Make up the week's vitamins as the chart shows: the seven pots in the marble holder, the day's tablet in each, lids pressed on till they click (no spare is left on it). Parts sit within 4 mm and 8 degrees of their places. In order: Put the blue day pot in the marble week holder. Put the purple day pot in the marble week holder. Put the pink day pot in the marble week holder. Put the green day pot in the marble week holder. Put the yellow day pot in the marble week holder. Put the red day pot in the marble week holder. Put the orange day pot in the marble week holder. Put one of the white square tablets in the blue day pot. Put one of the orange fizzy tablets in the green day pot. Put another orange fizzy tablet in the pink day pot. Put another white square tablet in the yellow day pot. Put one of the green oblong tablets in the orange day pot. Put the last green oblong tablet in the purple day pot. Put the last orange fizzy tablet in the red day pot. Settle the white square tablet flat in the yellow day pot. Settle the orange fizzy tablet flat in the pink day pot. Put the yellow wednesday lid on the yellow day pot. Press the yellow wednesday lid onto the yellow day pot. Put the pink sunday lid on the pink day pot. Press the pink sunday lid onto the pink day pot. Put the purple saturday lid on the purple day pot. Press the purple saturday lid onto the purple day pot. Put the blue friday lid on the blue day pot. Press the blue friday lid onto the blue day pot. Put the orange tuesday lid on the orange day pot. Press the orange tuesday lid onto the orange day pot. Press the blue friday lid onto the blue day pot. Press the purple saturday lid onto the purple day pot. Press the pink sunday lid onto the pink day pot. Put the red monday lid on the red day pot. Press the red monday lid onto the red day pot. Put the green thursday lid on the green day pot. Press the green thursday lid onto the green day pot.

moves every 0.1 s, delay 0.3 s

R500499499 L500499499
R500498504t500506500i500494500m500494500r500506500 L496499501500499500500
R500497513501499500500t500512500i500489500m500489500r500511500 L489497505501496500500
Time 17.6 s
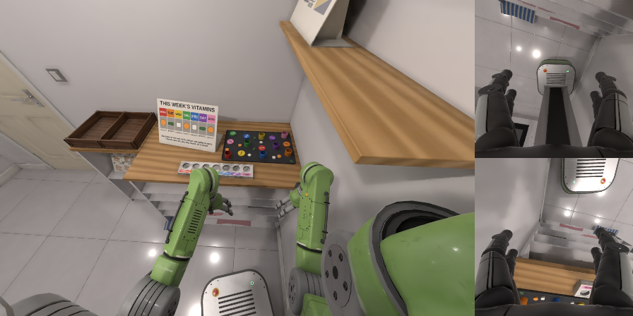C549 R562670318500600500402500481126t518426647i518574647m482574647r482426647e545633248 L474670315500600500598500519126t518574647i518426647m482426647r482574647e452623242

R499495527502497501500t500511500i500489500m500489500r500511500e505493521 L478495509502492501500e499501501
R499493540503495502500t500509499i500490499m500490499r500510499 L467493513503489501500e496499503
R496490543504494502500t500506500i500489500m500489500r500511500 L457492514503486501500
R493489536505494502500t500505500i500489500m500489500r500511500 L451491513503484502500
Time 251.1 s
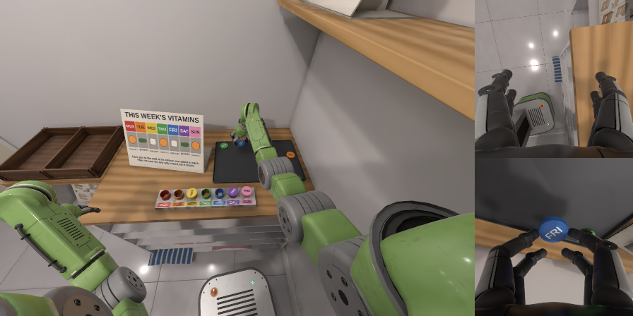C549 R504658417484593533411500455043t518470647i518530647m482520645r482480645e531608321 L360649291472596503510500599126t518574647i518426647m482426647r482574647e432622245

R482501446499484500500t500513497i500481495
R481501445499483500500t500511497i500483496m500499500r500501500
R482501446499483500500t500510498i500484496m500502501r500498501
R482501446498483500500t500509498i500486497m500503502r500497502
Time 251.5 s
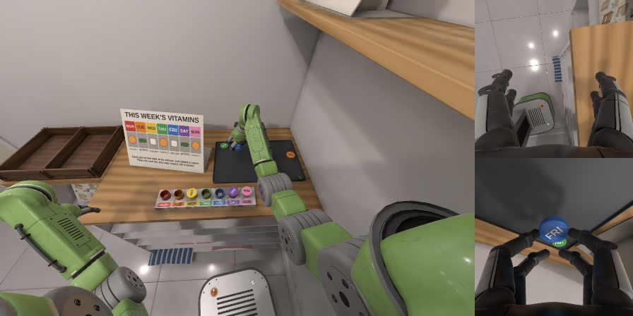C549 R498653399477593529422501437042t518471647i518529647m482514643r482486643e531619310 L360649291472596503510500599126t518574647i518426647m482426647r482574647e432622245

R482501445498483500500i500487497m500504501r500496501
R483500445499484500500t500508498i500488497m500504501r500496501
R483500446499484500500i500489498
R483501446499483500500i500488497m500501500r500499500
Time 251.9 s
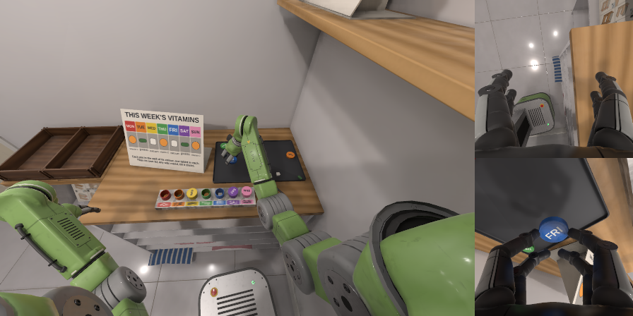C549 R490653377471593523440501420042t518471647i518529647m482514643r482486643e530628297 L360649291472596503510500599126t518574647i518426647m482426647r482574647e432622245

R484503449499484500500t500510498i500486497m500498500r500502500
R486506455499486500500t500511497i500484496m500497499r500503499
R489508463499488500500m500497499r500503499
R492508474499491500500t500510497i500485496m500499499r500501499
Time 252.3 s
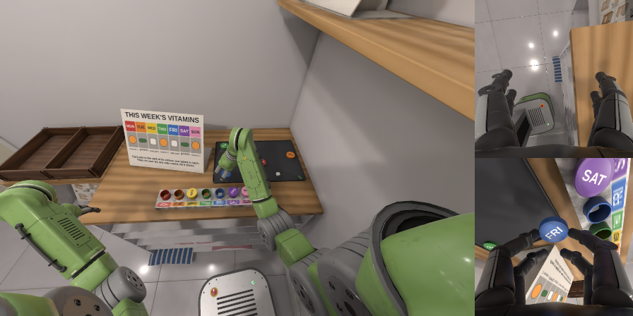C549 R482653355467593515460501409043t518471647i518530647m482518644r482482644e531633284 L360649291472596503510500599126t518574647i518426647m482426647r482574647e432622245

R496506486499495500500t500508498i500487497m500502500r500498500
R499503494499498500500t500505499i500491498m500507502r500493502
Rt500504499i500493498m500507502r500493502
R501500498t500506499i500492498
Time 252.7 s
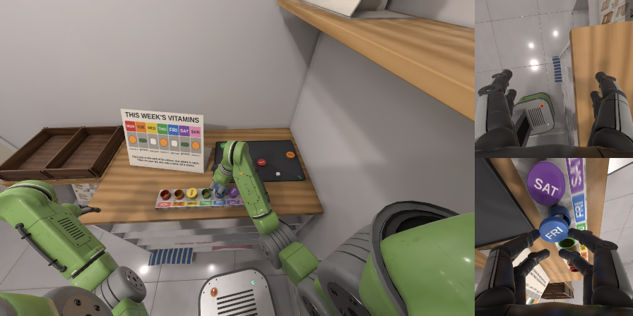C549 R477656339465593510475501403042t518471647i518530647m482515643r482485643e532636275 L360649291472596503510500599126t518574647i518426647m482426647r482574647e432622246

Ri500491498m500501500r500499500
Rt500507499m500499500r500501500
hold
Ri500490498
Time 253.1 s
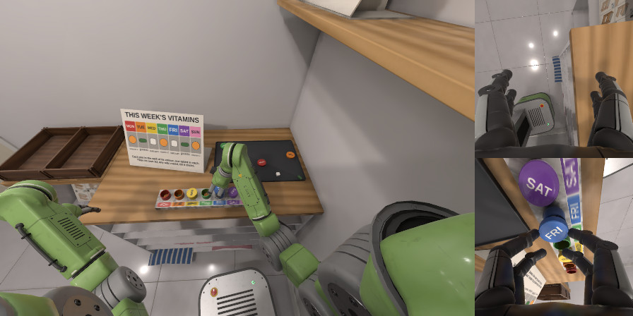C549 R476657338465593508477500403043t518470647i518530646m482522645r482479645e532637275 L360650291472596503510500599126t518574647i518426647m482426647r482574647e432622245

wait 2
R501503499
R501507499
R501510499
R501510499
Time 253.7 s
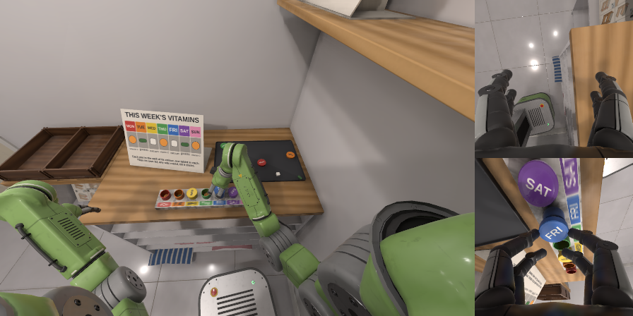C549 R476657338465593508477500403043t518471647i518530646m482521645r482479645e532637275 L360649291472596503510500599126t518574647i518426647m482426647r482574647e432622246

R500508499
R499504500
hold
R500502499t500508498i500489498m500498499r500502499
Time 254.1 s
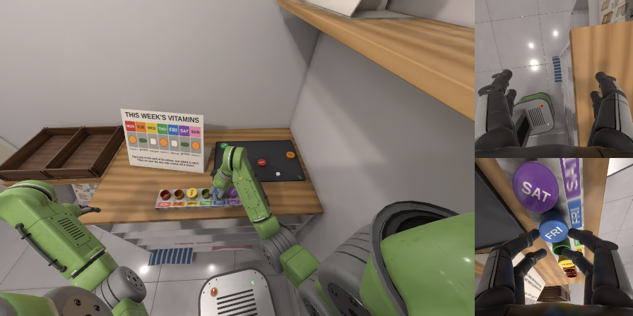C549 R476661337465593508477500403043t518471647i518530646m482521645r482479645e533638273 L360649291472596503510500599126t518574647i518426647m482426647r482574647e432622246

R500502499t500509498i500487498m500496499r500504499
Rt500511497i500485497m500495498r500505498
Rt500512497i500483496m500494498r500506498
Ri500482496
Rt500509498i500486497
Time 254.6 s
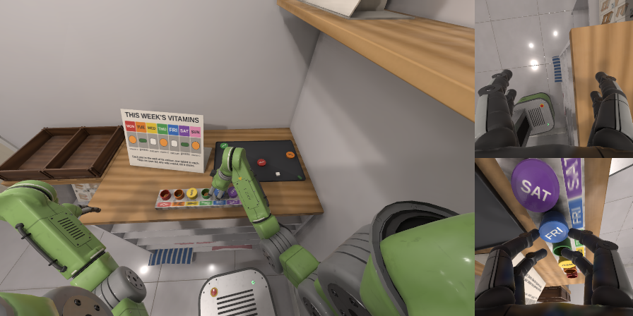C549 R476662338465593508477500403043t518471647i518530646m482519644r482481644e532638274 L360649291472596503510500599126t518574647i518426647m482426647r482574647e431622246

Rt500503499i500495499m500501500r500499500
Rt500499500i500501500m500503501r500497501
Rt500499500i500501500m500504501r500496501
Rt500498500i500502500m500505501r500495501
Rt500498500i500502500
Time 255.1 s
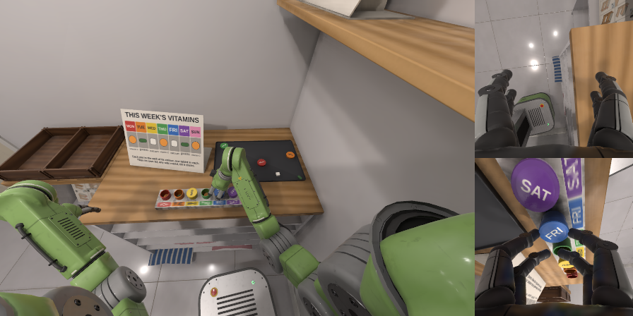C549 R476662338465593508477500403042t518471647i518530646m482514643r482486643e532638274 L360649291472596503510500599126t518574647i518426647m482426647r482574647e432622246

Rt500494500i500506500m500509501r500491501
Rt500493500i500508500m500515502r500485502
Rt500496500i500505500m500515502r500485502
Ri500501500m500511502r500489502
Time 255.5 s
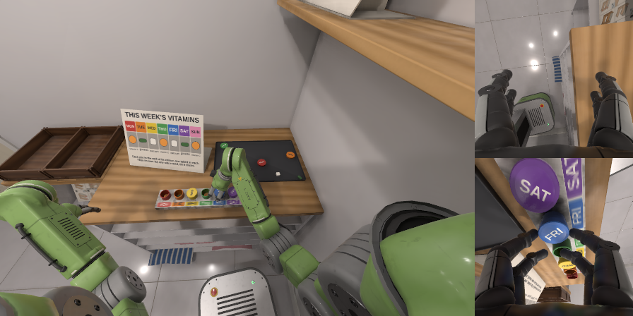C549 R476662338465593508477500403048t518469647i518532646m482519644r482481644e533639273 L360649291472596503510500599126t518574647i518426647m482426647r482574647e432622246

R501498500m500506501r500494501
R501493500
R501487500r500498500
R503485505m500501500
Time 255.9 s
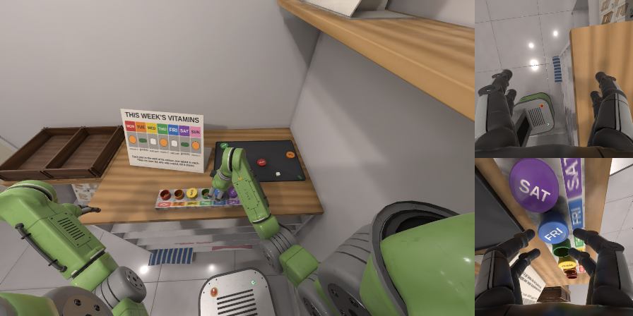C549 R476662338465593508477500403059t518463647i518538646m482534646r482466646e533639273 L360649291472596503510500599126t518574647i518426647m482426647r482574647e432622246

R505486511
R506492518
R507499522
R506509516
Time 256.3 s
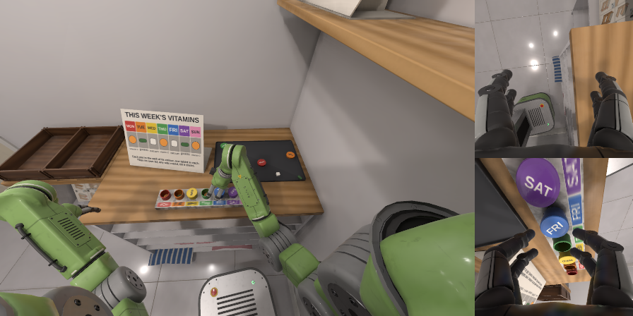C549 R476658339465593508477500403058t518463647i518537646m482536646r482464646e532637275 L360649291472596503510500599126t518574647i518426647m482426647r482574647e432622246

R503515507
R501517501
R501518499
R502522499i500499502
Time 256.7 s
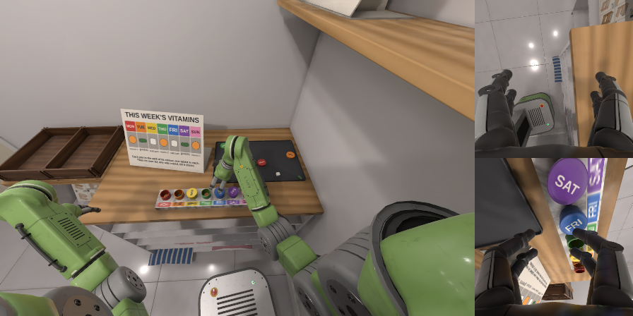C549 R478658346465593508477499403058t518463647i518537646m482536646r482463646e531635280 L360650291472596503510500599126t518574647i518426647m482426647r482574647e432622245

R502524500i500499504
R502524501
Ri500501507
Ri500501508
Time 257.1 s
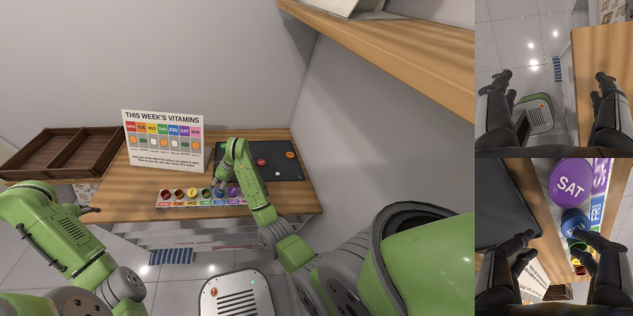C549 R478660348464593507477498403058t518463647i518537643m482536646r482463646e531636283 L360649292472596503510500599126t518574647i518426647m482426647r482574647e431622247

hold
R503521500i500501508
R503512500i500501508
R504501501i500502508
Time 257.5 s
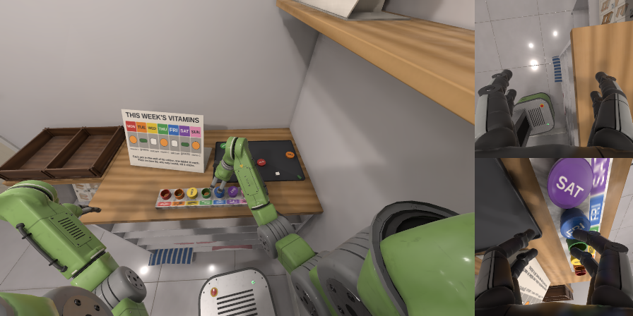C549 R477660348464593505477497403058t518463647i518537642m482536646r482463646e530635284 L360649292472596503510500599126t518574647i518426647m482426647r482574647e431622247

R509491505504505500500
R516482510504512500500i500503503
R529482516504521501500
R539490520503526501500i500499497
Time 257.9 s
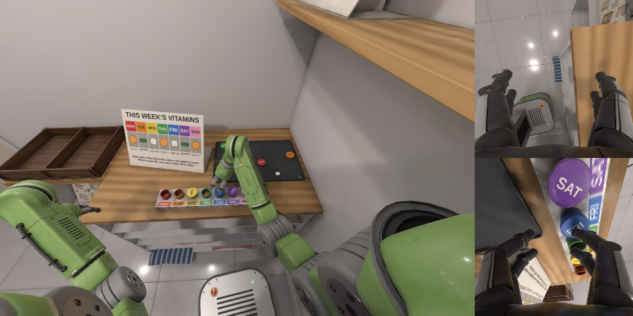C549 R478659348465594505477497403057t518463647i518536648m482536646r482463646e530635283 L360649292472596503510500599126t518574647i518426647m482426647r482574647e431622247

R544497523502529501500i500498496
R545499525501529501500
R545500527501529500500i500500498
R545500526501530500500
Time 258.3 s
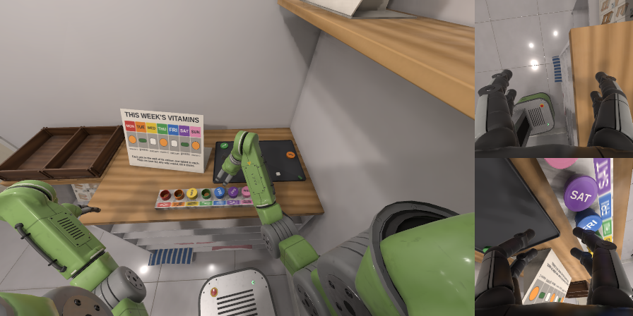C549 R489653354468593517452500412059t518463647i518538651m482537646r482463646e534635281 L360649291472596503510500599126t518574647i518426647m482426647r482574647e432622245

R544500525501530500500
R545499524501529500500
R545499524502529500500
R545499524502529500500
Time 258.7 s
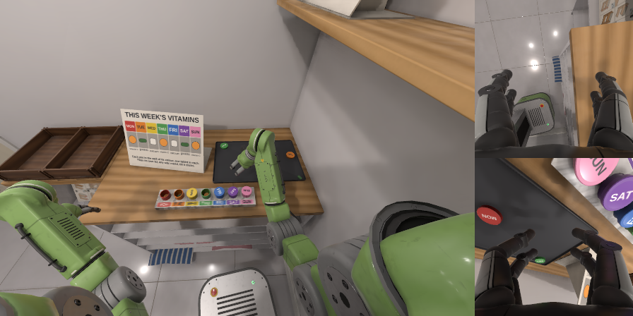C549 R508653365477592530420500440058t518463647i518537647m482537646r482463646e538636283 L360649291472596503510500599126t518574647i518426647m482426647r482574647e432622245

R545500524501529500500
R545499524501530499500
R545500523501530499500
R544499523502529499500
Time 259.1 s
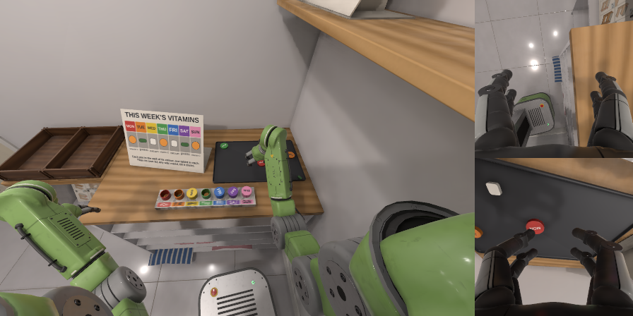C549 R527653376491592539402499479058t518463647i518537647m482537646r482463646e541636287 L360649291472596503510500599126t518574647i518426647m482426647r482574647e431622246

R545499522502529499500
R544499522502529499500
R544501522501529499500
R543503521501529499500
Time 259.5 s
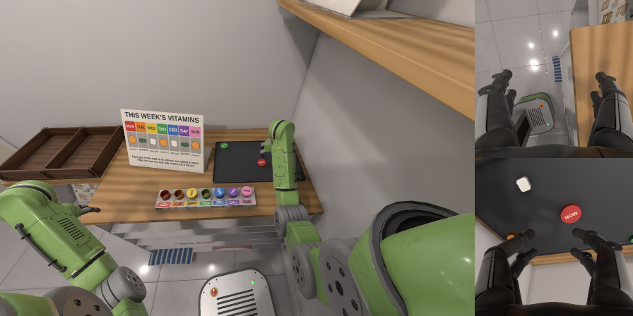C549 R546653386508591540402500521058t518463647i518537647m482537646r482463646e544633294 L360649291472596503510500599126t518574647i518426647m482426647r482574647e432622245

R539510519501529499500
R534517517501527499500
R527518513501522499500
R520515509501517499500
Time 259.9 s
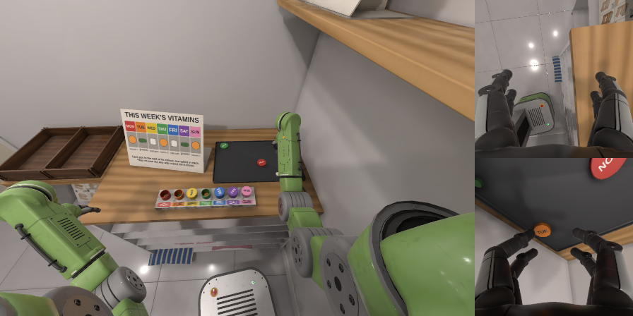C549 R563654395523591535417500556058t518463647i518537647m482537646r482463646e548628304 L360649291472596503510500599126t518574647i518426647m482426647r482574647e431622245

R511509504501510499500
R504504501
hold
hold
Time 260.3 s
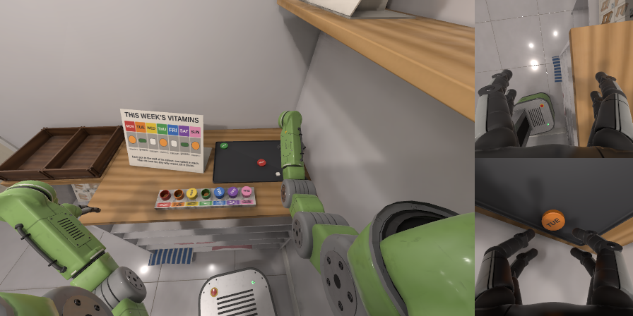C549 R578661401536590524444500583058t518463647i518537647m482537646r482463646e550622311 L360649291472596503510500599126t518574647i518426647m482426647r482574647e431622245

hold
hold
hold
R499499499
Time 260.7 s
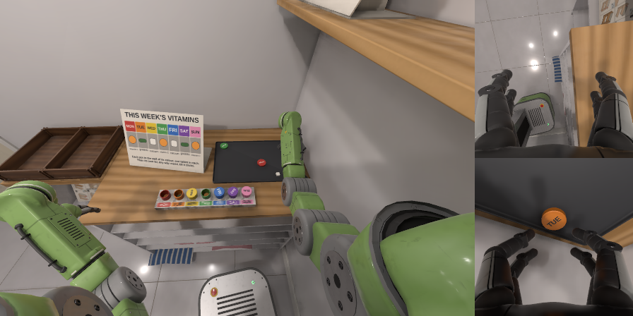C549 R579662402537590523447500585058t518463647i518537647m482537646r482463646e550622312 L360649291472596503510500599126t518574647i518426647m482426647r482574647e432622245

hold
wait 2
R500503499500503500500
R501506499500507500500
R501508499500509500500
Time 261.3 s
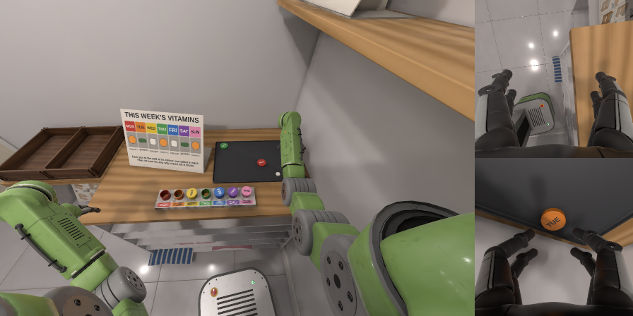C549 R579662402537590523447500585058t518463647i518537647m482537646r482463646e550622312 L360649291472596503510500599126t518574647i518426647m482426647r482574647e431622245

R502510500500509500500
R502515500500506500500
R503517500
R503513500
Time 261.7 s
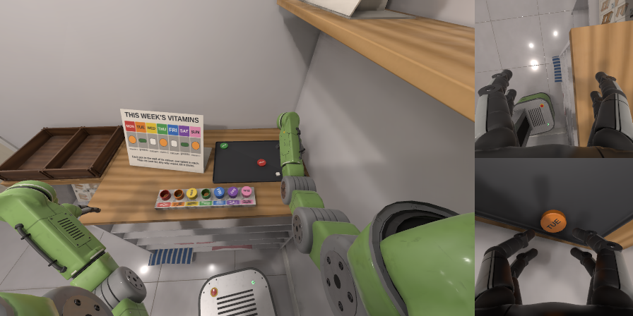C549 R579664402539590520454500589058t518463647i518537647m482537646r482463646e550621313 L360649291472596503510500599126t518574647i518426647m482426647r482574647e431622245

R502507499501500500500
hold
hold
R500502499
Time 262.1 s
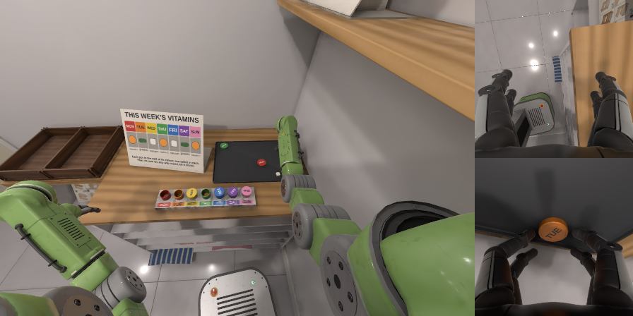C549 R580670402540590517459501591058t518463647i518537647m482537646r482463646e550620314 L360649291472596503510500599126t518574647i518426647m482426647r482574647e432622245

hold
hold
Ri500501500
Rt500503500i500497500m500497500r500503500
Rt500508500i500492500m500492500r500508500
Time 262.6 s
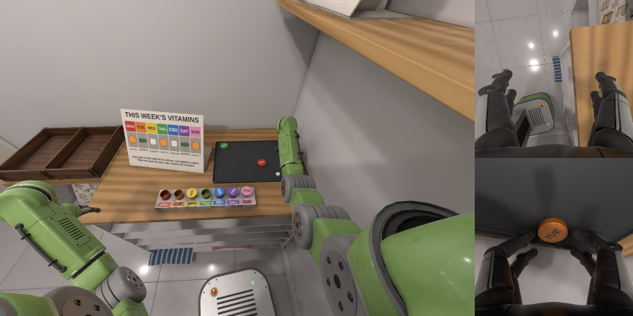C549 R580671403540590518459500591058t518463647i518536647m482537646r482463646e550621315 L360649291472596503510500599126t518574647i518426647m482426647r482574647e432622245

Rt500502500i500498500m500499500r500501500
Rt500506499i500491499m500492499r500508499
R501502498t500511498i500484497m500486497r500514497
Rt500513497i500481496m500482496r500518496
Rt500511498
R500498498t500514497i500482496m500491498r500509498
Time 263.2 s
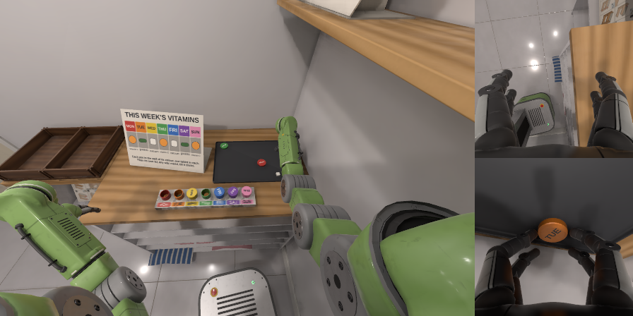C549 R580671403540590518459500591050t518467646i518533646m482532646r482468646e550621315 L360649291472596503510500599126t518574647i518426647m482426647r482574647e432622245

R500493498m500494499r500506499
R500485499
R500479499t500509498i500486497m500503502r500497502
R500474499t500505499i500491498m500509503r500491503
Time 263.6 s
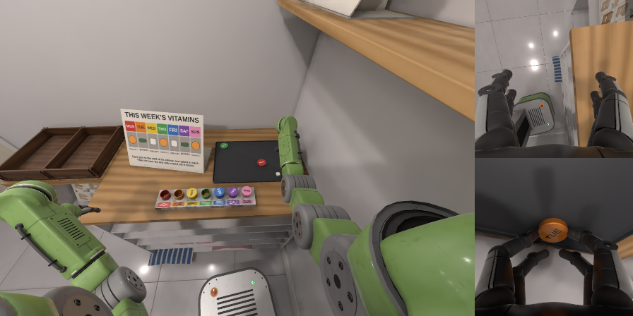C549 R580671403540590518459500591042t518470646i518529646m482515643r482485643e550621314 L360649291472596503510500599126t518574647i518426647m482426647r482574647e432622245

R498470499500499500500i500492499m500510503r500490503
R490471496500498500500
R478476493500497500500t500507499i500490498m500502500r500498500
R465485490499497500500t500508498i500487497m500497499r500503499
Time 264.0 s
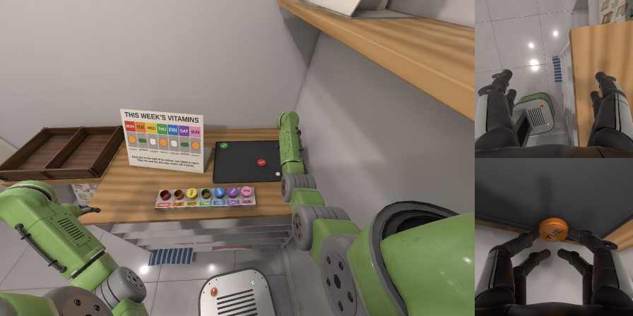C549 R580663402540590518459500591043t518471646i518529646m482515644r482485644e550619315 L360649291472596503510500599126t518574647i518426647m482426647r482574647e431622245

R455493488499497500500t500510498i500485496m500495498r500505498
R449499485499497500500t500511497i500483495m500494498r500506498
R448500484500497500500t500512497i500482495m500494498r500506498
R448500483500496500500t500513497i500481495m500494499r500506499
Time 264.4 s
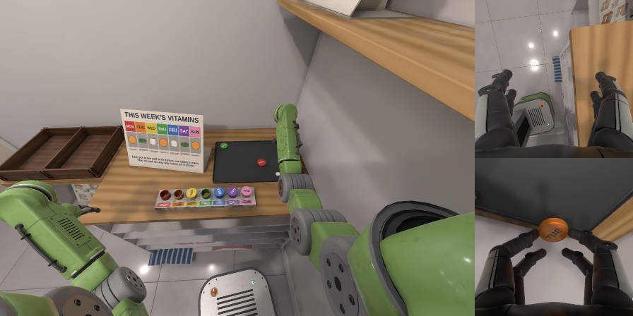C549 R571653400539590520455499589043t518471647i518530647m482520645r482479645e546619314 L360649291472596503510500599126t518574647i518426647m482426647r482574647e431622245

R449500482499496500500m500496499r500504499
R449500482499497500500i500482495m500499500r500501500
R449500481500497500500t500511498i500484496m500502501r500498501
R449500480500496501500t500508498i500488497m500506502r500494502
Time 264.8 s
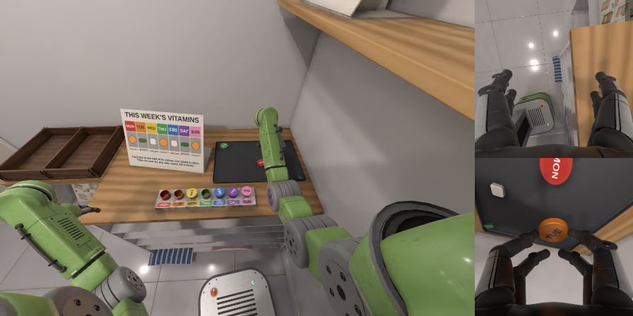C549 R550653394538590522451500587042t518471647i518529646m482513643r482486643e537623309 L360649291472596503510500599126t518574647i518426647m482426647r482574647e432622245

R450500480499496501500m500506502r500494502
R451500479499497500500t500507498i500489498m500506501r500494501
R452499478500497500500i500490498m500504501r500496501
R452500477500496501500t500506499i500492499m500504501r500496501
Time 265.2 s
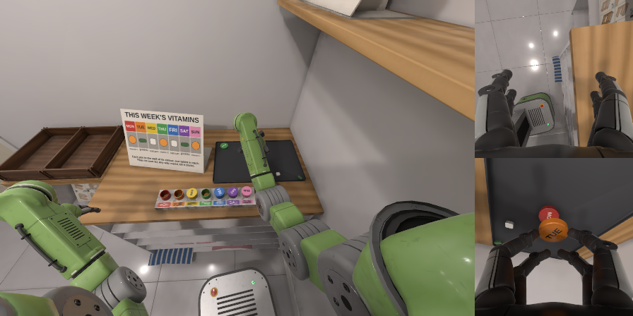C549 R528653387537590524446500584042t518471647i518529646m482514643r482486643e528625303 L360649291472596503510500599126t518574647i518426647m482426647r482574647e432622245

R452500476500496501500i500491498r500498501
R452499475499496500500i500490498m500501500
R453499475499497500500t500507499
R453499475500497501500m500499500r500501500
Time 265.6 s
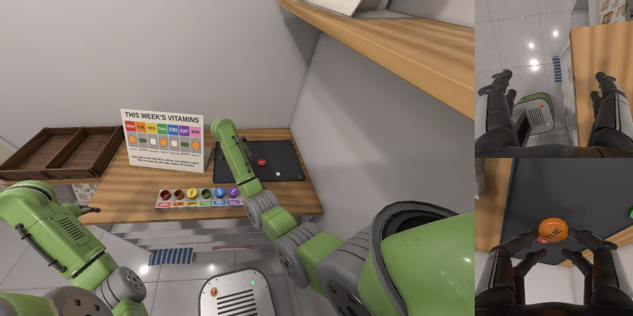C549 R507653378536590526442500581043t518470647i518529647m482520645r482480645e519625299 L360649291472596503510500599126t518574647i518426647m482426647r482574647e432622245

R454500473500496501500
R455499472500496500500
R455499472499496500500
R455499471500496501500m500501500r500499500
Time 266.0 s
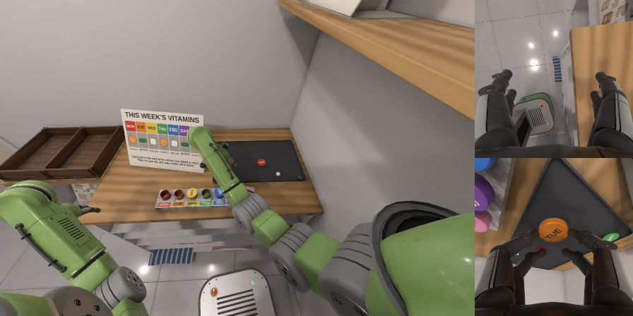C549 R486653368535590528438500578043t518470647i518529647m482521645r482479645e510623294 L360650291472596503510500599126t518574647i518426647m482426647r482574647e432622245

R455499470500496501500t500506499i500491498
R456500469500496501500
R457499470500497501500t500506498
R459501471500497501500
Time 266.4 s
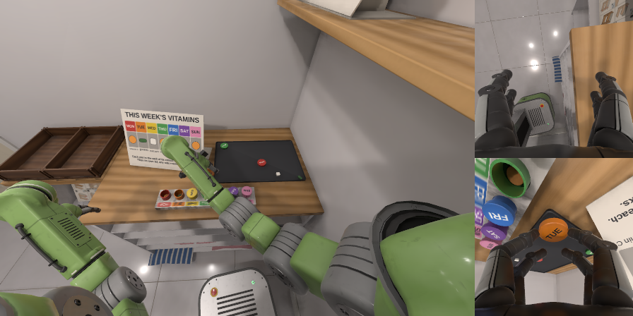C549 R467653357533590530433500574043t518470647i518529647m482520645r482480645e501621290 L360649291472596503510500599126t518574647i518426647m482426647r482574647e432622245

R461502473500496501500t500507498i500489497m500498499r500502499
R467505478t500509498i500487497m500496499r500504499
R475507484499498501500t500510497i500485496m500494498r500506498
R486506491t500512497i500483496m500494498r500506498
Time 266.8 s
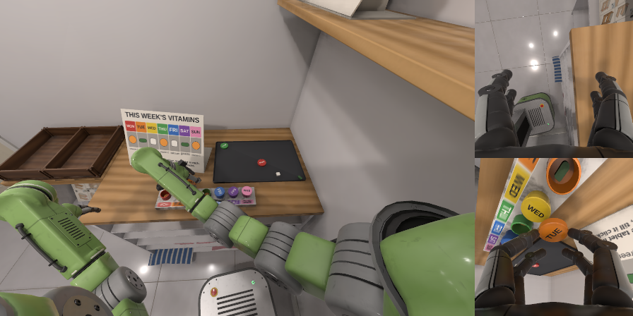C549 R448653345532590531430500571043t518470647i518529647m482521645r482479645e491617285 L360649291472596503510500599126t518574647i518426647m482426647r482574647e432622245

R495503496500499501500t500513497i500481495m500494498r500506498
R499500498t500511498i500483496m500498500r500502500
Rt500507499i500489498m500505502r500495502
R501499499t500505499i500492498m500508502r500492502
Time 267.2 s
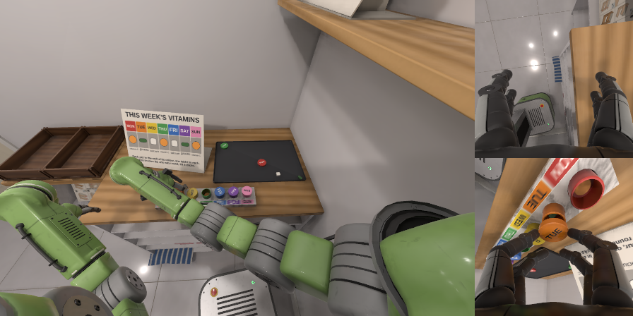C549 R437656338531590531427501569042t518471646i518529647m482517644r482483644e485613283 L360650291472596503510500599126t518574647i518426647m482426647r482574647e432622246

R501499499m500508502r500492502
Rt500505499i500493498
Rt500506498i500491498m500501500r500499500
Ri500490498m500499500
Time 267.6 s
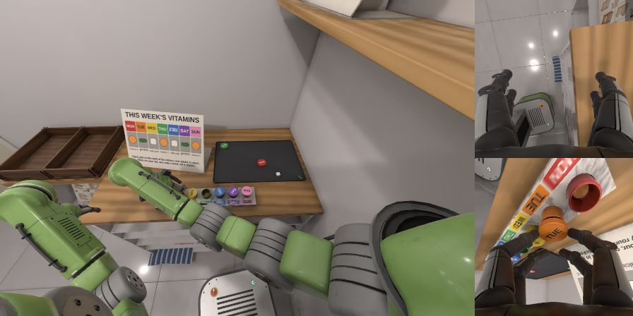C549 R436657337530590532427500568043t518470647i518529647m482517644r482482644e485613282 L360649291472596503510500599126t518574647i518426647m482426647r482574647e432622245

Rt500507499
Rt500507499i500489498m500498500r500502500
Rt500509498i500487497m500497499r500503499
R502499499t500507499i500490498m500499500r500501500
